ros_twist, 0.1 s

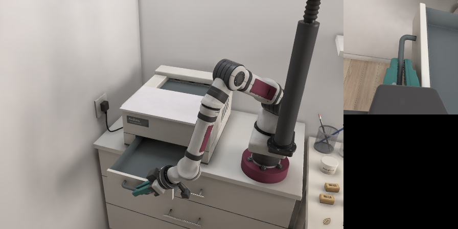R 372 314 38, 74 -8 -67, 1 -99 12, 10. Camera -5 981 779, 31 -80 -51, -93 -36 0

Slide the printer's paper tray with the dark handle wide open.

twist: {linear: {x: 0.000, y: 0.207, z: -0.001}, angular: {x: 0.19, y: 0.02, z: 0.01}}
gripper: {position: 0.007}
